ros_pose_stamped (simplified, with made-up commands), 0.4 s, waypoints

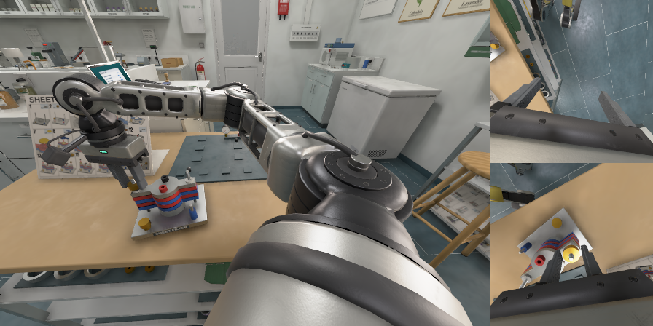R 466 -212 932, 0 0 -100, 94 34 -1, 37. L 407 223 1171, 0 0 -100, 0 100 0, 110. Base. Head -62 36. Camera 81 -77 1211, 38 -71 -59, -88 -47 0
right_pose: {position: {x: 0.4660, y: -0.2117, z: 0.9315}, orientation: {x: -0.573, y: -0.819, z: 0.003, w: 0.001}}
right_gripper: {position: 0.0366}
left_pose: {position: {x: 0.4068, y: 0.2234, z: 1.1710}, orientation: {x: -0.001, y: -1.000, z: 0.001, w: 0.002}}
left_gripper: {position: 0.1100}
base: {forward: 0.0000, left: 0.0000, turn_left: 0.000}
head: {pan: -1.082, tilt: 0.629}

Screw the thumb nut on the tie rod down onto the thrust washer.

right_pose: {position: {x: 0.4662, y: -0.2118, z: 0.9313}, orientation: {x: -0.169, y: -0.986, z: 0.000, w: 0.004}}
left_pose: {position: {x: 0.4069, y: 0.2235, z: 1.1709}, orientation: {x: -0.001, y: -1.000, z: 0.001, w: 0.002}}
